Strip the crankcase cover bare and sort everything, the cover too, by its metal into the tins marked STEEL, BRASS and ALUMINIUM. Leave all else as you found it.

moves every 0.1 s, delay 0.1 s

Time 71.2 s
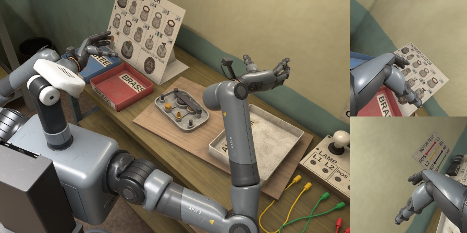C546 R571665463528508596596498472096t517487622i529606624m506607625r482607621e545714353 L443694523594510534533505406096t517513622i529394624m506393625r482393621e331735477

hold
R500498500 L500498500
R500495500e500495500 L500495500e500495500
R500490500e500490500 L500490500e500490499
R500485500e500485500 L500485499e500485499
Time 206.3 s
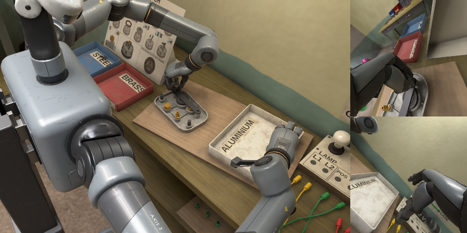C546 R577696406532585543537448577096t517487622i529606623m506607625r482607621e507656294 L504728505499600500600501508008t516468623i524442625m506444624r486457556e452649513

L499499500500466499500t503489497i499508497m500504498
L499499500500480500500t501496499i500503499m500502499
L500500500500491500500t500501500i500499500m500499500
L500500500t500501500i500498500
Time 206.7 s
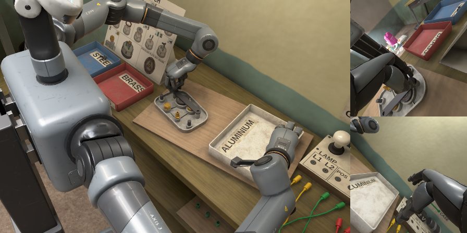C546 R577696406532585543537448577096t517487622i529606623m506607625r482607621e507656294 L504728505500600500591500541009t516469623i524442625m506444624r486457556e449652514

Lt500501500i500498500m500498500
L500500500500500500500t500502500i500498500m500498500
Lt500505500i501493500m500492500r500501502
Lt500506500i501491499m500489500r500501505
Lt500503500i501494499m500492500r500502506
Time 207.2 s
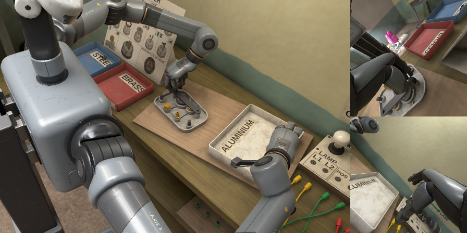C546 R577696406532585543537448577096t517487622i529606623m506607625r482607621e507656294 L504728505500600500591500542017t516472623i525438625m506440624r486458557e449652514

Lt501499500i500498499m500497500r500502506
L500500500500502500500i500501500r500501505
L500499500500506500500m500501500
L500497500500515500500r500500502
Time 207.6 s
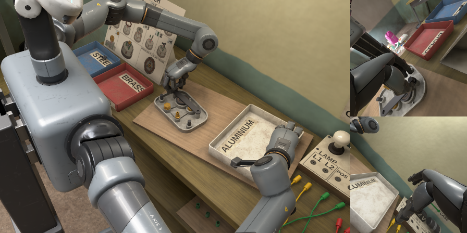C546 R577696406532585543537448577096t517487622i529606623m506607625r482607621e507656294 L504728505500600500591500541025t517474623i525432624m506432624r487460564e449652514

L500496500500525500500
L500497500500537500500
L500499500500545500500
L501500500500548500500e503480498
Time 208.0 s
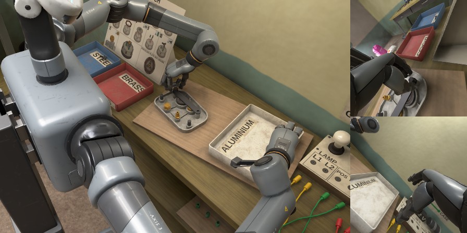C546 R577696406532585543537448577096t517487622i529606623m506607625r482607621e507656294 L504726505500600499600500496024t517473623i525433625m506433624r487460566e452647513

L501500500500548500500
L500499500500548501500
L500499500500548500500
L500500500500548500500
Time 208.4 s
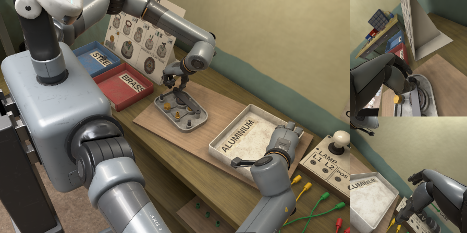C546 R577696406532585543537448577096t517487622i529606623m506607625r482607621e507656294 L504727505500600500577500436024t517473623i525433625m506433624r487460566e451640513

L499500500500548500500
L499500500500548500500
L500500499500548501500
L500499499500546501500
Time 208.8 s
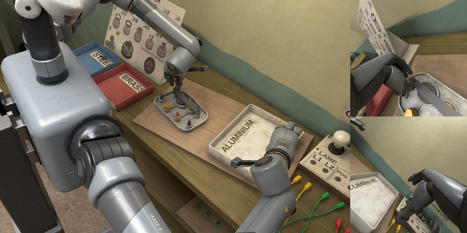C546 R577696406532585543537448577096t517487622i529606623m506607625r482607621e507657294 L504727505500600500513500401024t517473623i525433625m506433624r487460566e443633516

L499500500499543500500
L499500500499540500500e468488505
L499500500500537500500
L500500500500534500500
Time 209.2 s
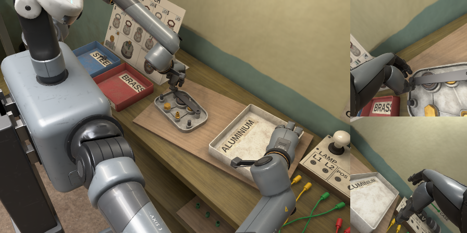C546 R577696406532585543537448577096t517487622i529606623m506607625r482607621e507657294 L504727504500600500449500414024t517473623i525433625m506433624r487460566e429627520

L499501499499531500500
L500500500499528500500
L500500501499525500500
L500502501500520500500
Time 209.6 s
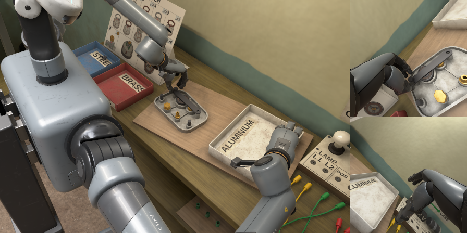C546 R577696406532585543537448577096t517487622i529606623m506607625r482607621e507657294 L504726504500600500412500452024t517473623i525433625m506433624r487460566e417624521

L500503500500514500500t500498500i500502500m500502500
L500503500499508500500t500496500i500505500m500505500
hold
Lt500496500i500505500m500505500
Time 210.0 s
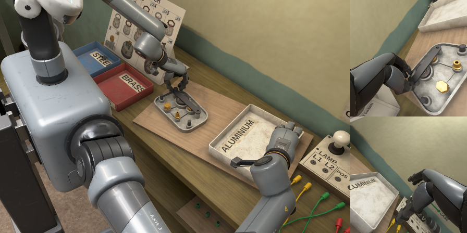C546 R577696406532585543537448577096t517487622i529606623m506607625r482607621e507656294 L504728504500600500405500470018t517470623i525436625m506436624r487460566e416624520

Lt500497500i500505500m500505500
Lt500497500i500505500m500505500
Lt500502500i500505500m500501500
Lt500498499i500501499m500502499
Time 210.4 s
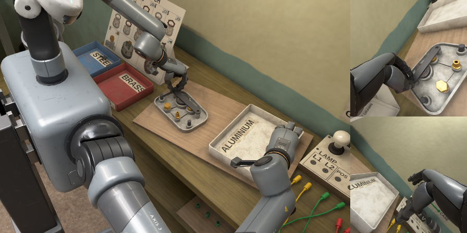C546 R577696406532585543537448577096t517487622i529606623m506607625r482607621e507656294 L504727504500600500405500469011t517469624i525441625m506441625r487460566e416624520

Lt500491498i500503499m500504498r500500499
L499500500t501488497i500504498m500505498r500500497
Lm500505498
Lt501490497i500505498m500506497r500500497
Lr500500497
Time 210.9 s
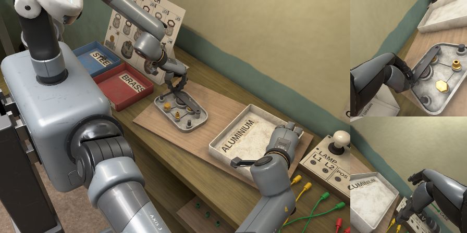C546 R577696406532585543537448577096t517487622i529606623m506607625r482607621e507656294 L504727504500600500405500469009t517467623i525442624m506441625r487460564e416624520

Lr500500497
Lm500506498r500500497
L500499500500499500500
L500500501500493500500r500499497
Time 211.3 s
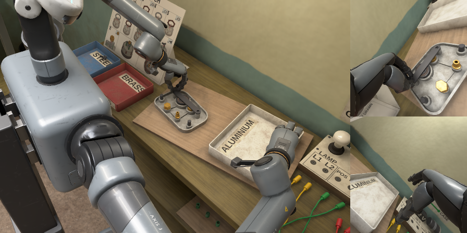C546 R577696406532585543537448577096t517487622i529606623m506607625r482607621e507656294 L504727504500600500405500469009t517467623i524442624m506441625r487460560e416624520

L500500501500486500500
L500499501501479500500e511501500
L500499501501473500500r500499499
L501499501501468500500t500489497
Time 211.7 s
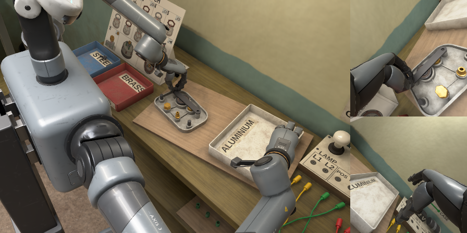C546 R577696406532585543537448577096t517487622i529606623m506607625r482607621e507656294 L504728505500600500415500447009t517467623i525442624m506441625r487459557e420625521

L501499501500465499500t501488496i500506498m500507497r500498499
L501499501500461499500t501486496i499507498
L501499501501457500500t501485495m500508496
L501499501501453500500e539510492
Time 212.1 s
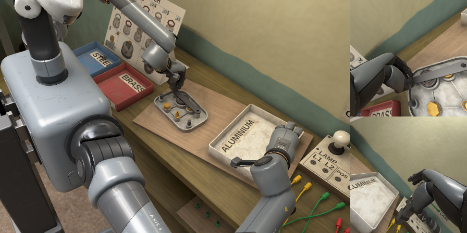C546 R577696406532585542537448577096t517487622i529606623m506607625r482607621e507656294 L504728505500600499457500410008t517467623i524443624m506441625r486457556e433630519

L501499501501450500500
L501499501500448500500
L500499501500447500500
L500499501500447500500
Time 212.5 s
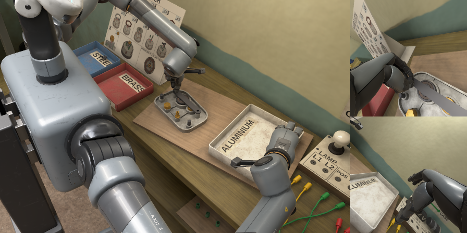C546 R578696406532585542537448577096t517487622i529606623m506607625r482607621e507656294 L505728505500600500532500405008t517466623i524443624m506441625r486457556e447637515

L499499501500446500500
L499499501500446500500
L499499500500447500500
L499499500500447500500
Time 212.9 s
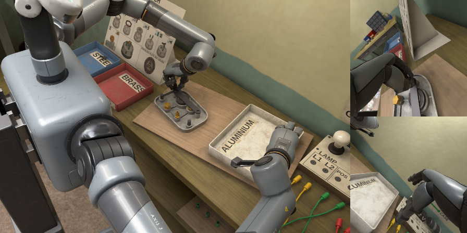C546 R578696406532585542537448577096t517487622i529606623m506607625r482607621e507656294 L505728505500600500587500450008t517466623i524443624m506441625r486457556e451644513

L499499499500449500500
L499499499501457500500e493511503
L499499499501466500500t502489497i500505498m500506497
L499499499500479499500t501496499i500502499m500502499
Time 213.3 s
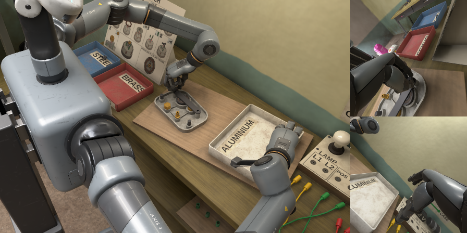C546 R577696406532585542537448577096t517487622i529606623m506607625r482607621e507657294 L504728506500600500596500529008t517466623i524443624m506441625r486457556e450652514

L499499499500491499500t500501500i500499500m500499500
L499499499500497500500i500499500m500499500
Lt499501500i500498500m500498500
Lt500502500i500497500m500497500
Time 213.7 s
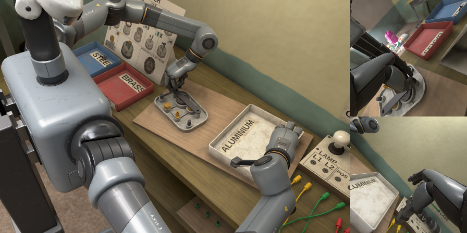C546 R577696406532585542537448577096t517487622i529606623m506607625r482607621e507657294 L504727505500600500590500543012t517469623i525441625m506440625r486457556e448653514

L500500500t500505500i501493500m500493500r500501502
Lt500506500r500501505
Lt500504500r500501505
L500500500500501500500t500501500i500498500m500499500r500501505
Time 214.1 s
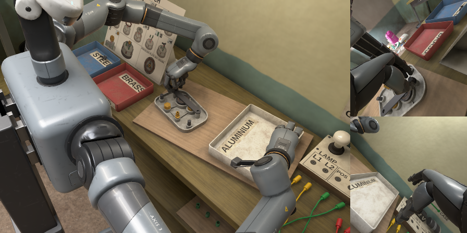C546 R577696406532585543537448577096t517487622i529606623m506607625r482607621e507657294 L504727505500600500591500542023t517474623i525434624m506433625r487458560e449653514

L500500500500502500500t500499500r500501505
L500500500500505500500r500501504
L500498500500515500500r500501503
L500496500500526500500
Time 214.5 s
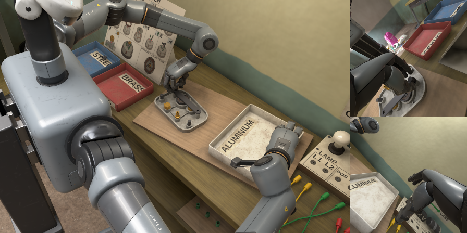C546 R577696406532585543537448577096t517487622i529606623m506607625r482607621e507657294 L504727505500600500592500539024t517474623i525433624m506433625r487459565e449653514

L501497499500537500500
L501499499500545500500
L500499499500548500500
L500499500500548500500
